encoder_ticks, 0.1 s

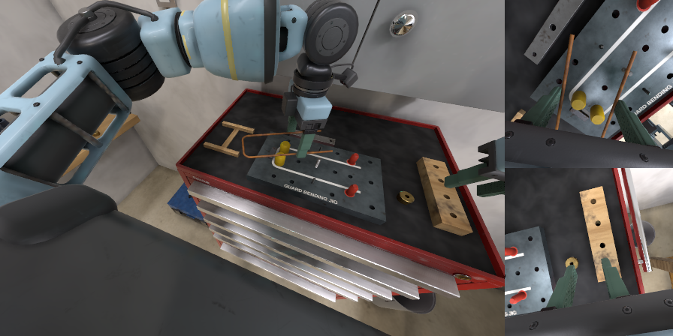R joints 146 60 -101 123 91 -84 64, 477 -265 97, 36 0 -93, -1 -100 0, 37. L joints 131 17 -91 86 103 -94 7, 516 44 70, -1 0 -100, -88 -47 0, 80. Torso joints 403. Base. Camera 186 28 343, 59 23 -77, 37 -93 0
3704,2726,895,3449,3079,1092,2775,37,3537,2240,1008,3027,3224,982,2131,80,403,0,0,2048

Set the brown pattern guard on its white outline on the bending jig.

3704,2726,895,3449,3079,1092,2775,37,3529,2193,1021,3003,3216,978,2054,70,403,0,0,2048
